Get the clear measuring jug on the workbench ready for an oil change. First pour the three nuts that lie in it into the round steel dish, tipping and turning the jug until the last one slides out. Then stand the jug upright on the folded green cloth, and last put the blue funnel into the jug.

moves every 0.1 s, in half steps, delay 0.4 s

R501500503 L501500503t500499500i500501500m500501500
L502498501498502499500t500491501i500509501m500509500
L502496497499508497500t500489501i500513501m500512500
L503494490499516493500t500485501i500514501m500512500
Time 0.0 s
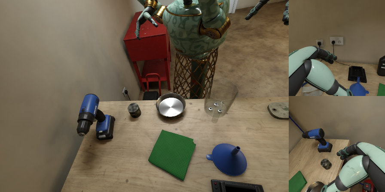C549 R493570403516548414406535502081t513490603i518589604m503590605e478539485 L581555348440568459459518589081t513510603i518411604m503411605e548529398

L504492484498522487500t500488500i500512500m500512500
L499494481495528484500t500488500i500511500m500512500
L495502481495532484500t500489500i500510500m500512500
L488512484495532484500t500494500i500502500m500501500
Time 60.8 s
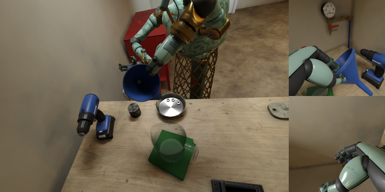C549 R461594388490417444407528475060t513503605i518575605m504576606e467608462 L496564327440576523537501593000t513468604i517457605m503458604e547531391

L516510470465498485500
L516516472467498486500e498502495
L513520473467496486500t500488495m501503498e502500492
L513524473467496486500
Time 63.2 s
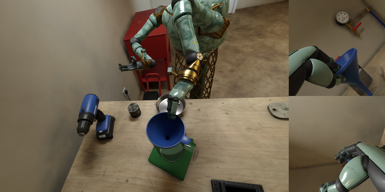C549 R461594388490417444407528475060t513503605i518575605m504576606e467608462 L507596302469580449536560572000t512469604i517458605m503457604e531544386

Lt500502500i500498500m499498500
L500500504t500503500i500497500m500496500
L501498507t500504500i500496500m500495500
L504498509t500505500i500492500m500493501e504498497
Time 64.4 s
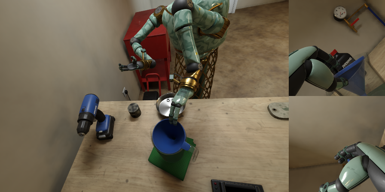C549 R461594388490417445407528475060t513503605i518575605m504576606e467608462 L508606305468580449533560573016t513476605i517448606m503448605e530547381

L503502504e503502490
Le500502496
hold
hold
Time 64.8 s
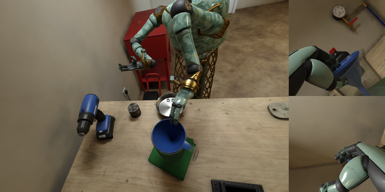C549 R461594388490417444407528475060t513503605i518575605m504576606e467608462 L509609306468580449534560573015t513474605i518447606m503448605e529548381

Lt500504500i500497500m500496500
Lt500508500i500492500m500492500
L502494501
L502490501
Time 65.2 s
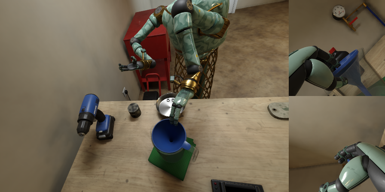C549 R461594388490417444407528475060t513503605i518575605m504576606e467608462 L509609306468580449534560573014t513474605i518447606m503448605e530548380

L502478501498500499500
L502466501t500502500i500498500m500498500
L500450504t500510500i500490500m500490500
L500438509t500515500i500485500m500485500
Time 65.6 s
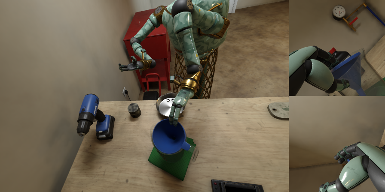C549 R461594388490417444407528475060t513503605i518575605m504576606e467608462 L509609306468580449534560573028t512481605i518440606m503441605e530548380

L505434519
L512440532e536458534
L523460549e533464539
L534480562
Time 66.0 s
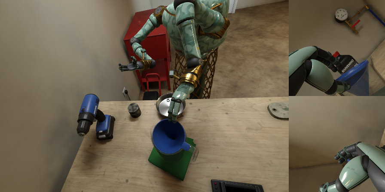C549 R461594388490417445407528475060t513503605i518575605m504576606e467608462 L509598307469580449534560573045t512489605i518431606m503432606e535541385

L539494565
L539500561e527484533
L529504546e525486521
L518504529
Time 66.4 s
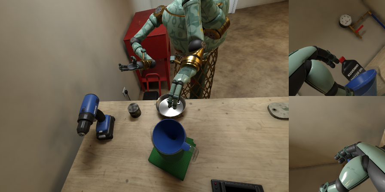C549 R461594389490417445407528475060t513503605i518575605m504576606e467608462 L512589314468580449534560573060t512497605i518424606m503425605e541534392

L508502514
L504502505
hold
hold
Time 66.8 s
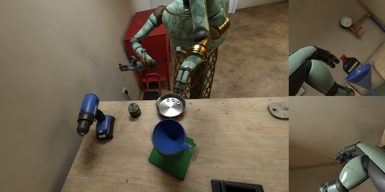C549 R461594389490417445407528474060t513503605i518575605m504576606e467608462 L519589326468580448534560572060t512497605i518424606m503425605e547530401

hold
hold
hold
L502498501
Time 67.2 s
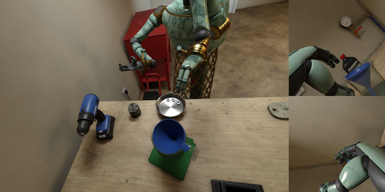C549 R461594388490417444407528475060t513503605i518575605m504576606e467608462 L520590326468580449534560573060t512497605i518424606m503425605e547530402

hold
hold
hold
L498498492499500502500
L491494479497502501500
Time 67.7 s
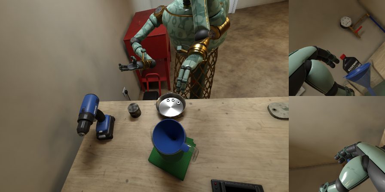C549 R461594389490417445407528475060t513503605i518575605m504576606e467608462 L520589326468580449534560573060t512497605i518424606m503425605e547530402

L481492460496504503500
L472490443494506503500
L469490432492508502500
L473494430489510503500
L483502440485514506500
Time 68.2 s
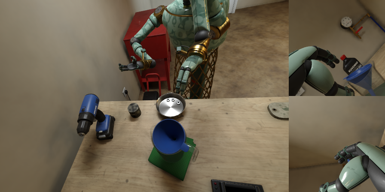C549 R461594389490417445407528475060t513503605i518575605m504576606e467608462 L519589324468579448534561572060t512497605i518424606m503425605e547530399

L492510452483518506500
L492518457482518508500
L490524460482516508500
L490526469486512504500
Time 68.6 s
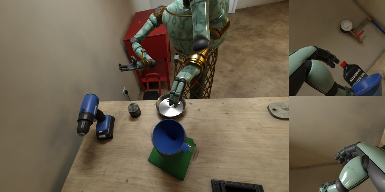C549 R461595388490417444407528475060t513503605i518575605m504576606e467608462 L512587310463576446537565566060t512497605i518424606m503425605e546532386

L490524481492508502500
L495520493
L501516503
L505516507
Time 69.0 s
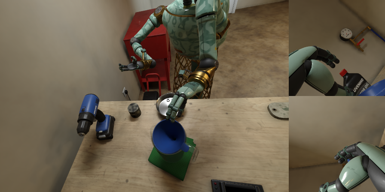C549 R461594388490417444407528475060t513503605i518575605m504576606e467608462 L509591299452567443541575552060t512497605i518424606m503425605e547540371

L505516507
L505516507
L504516505
L503512504
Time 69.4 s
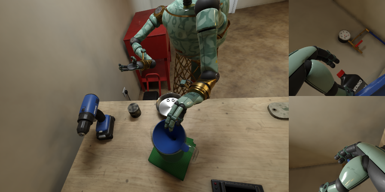C549 R461594388490417444407528475060t513503605i518575605m504576606e467608462 L508596295449564442542577548060t512497605i518424606m503425605e546545366

L503508504
hold
Lt500502500
hold
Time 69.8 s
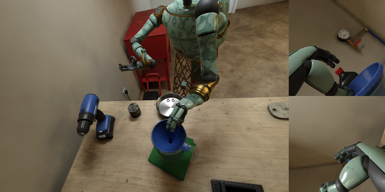C549 R461594388490417444407528475060t513503605i518575605m504576606e467608462 L509599296449564442542577548059t512496605i518424606m503425605e546547364

Lt500503500
Lt501503499
hold
hold
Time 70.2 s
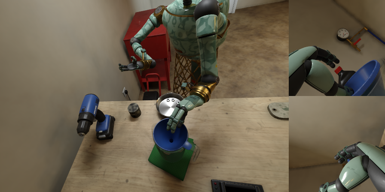C549 R461594388490417444407528475060t513503605i518575605m504576606e467608462 L509600296449564442542577548059t512496605i518424606m503425605e545547363

L498498503
L496496500t500502500
L496494500
L497488501
L498476503
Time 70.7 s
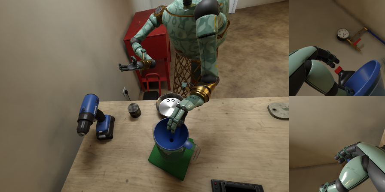C549 R461594388490417444407528475060t513503605i518575605m504576606e467608462 L509600296449564442542577548060t513497604i518424606m503425605e545547363

L502466505t499500500
L507458516t499499500
L518450529
L531450540
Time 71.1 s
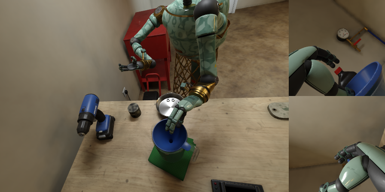C549 R461594388490417444407528475060t513503605i518575605m504576606e467608462 L508598295449564442542577549062t513499604i518424606m503425605e546546365

L538456546t500499500
L541468550
L538480555e512476536
L530490553
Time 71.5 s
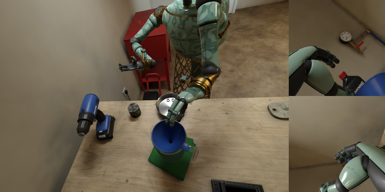C549 R461594388490417445407528475060t513503605i518575605m504576606e467608462 L509590298450564442542577549061t512498604i518424606m503425605e548540369

L519496540
L510500524
hold
L503500504
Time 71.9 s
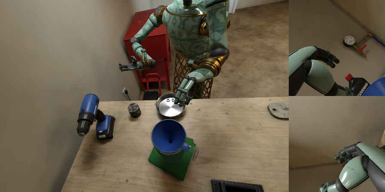C549 R461594388490417445407528475060t513503605i518575605m504576606e467608462 L518583308449564442542577548061t512498604i518424606m503425605e554532378

hold
hold
hold
hold
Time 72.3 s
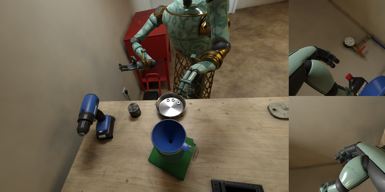C549 R461594388490417445407528475060t513503605i518575605m504576606e467608462 L520583314449564442542577548061t512498604i518424606m503425605e555530382

hold
hold
hold
hold
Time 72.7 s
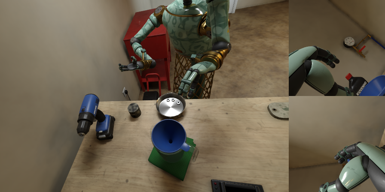C549 R461594388490417444407528475060t513503605i518575605m504576606e467608462 L520583314449564442542577548061t512498604i518424606m503425605e555530382

hold
hold
hold
hold
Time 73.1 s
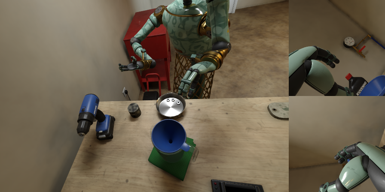C549 R461594388490417444407528475060t513503605i518575605m504576606e467608462 L520583314449564442542577548061t512498604i518424606m503425605e555530382

done
